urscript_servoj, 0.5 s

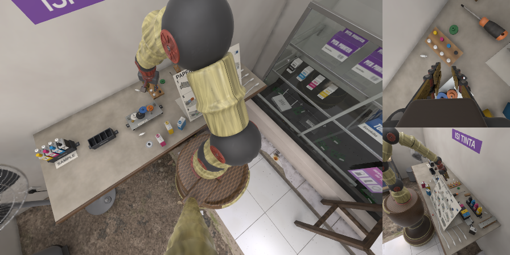R joints 9 -6 37 106 -2 24 49, 555 -100 974, 34 -5 -94, -80 -55 -26, 30. Torso joints 179. Base. Camera 2 126 1650, 28 -28 -92, -73 -69 -1
servoj([0.1576, -0.0994, 0.6382, 1.8429, -0.0301, 0.4128, 0.8629])
rq_move(197)
set_torso([0.179])
set_base([0.000, 0.000, 0.0000])

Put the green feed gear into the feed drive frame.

servoj([0.2813, 0.1808, 0.5651, 1.5535, -0.0739, 0.6248, 1.3756])
set_base([0.000, 0.000, -0.0001])
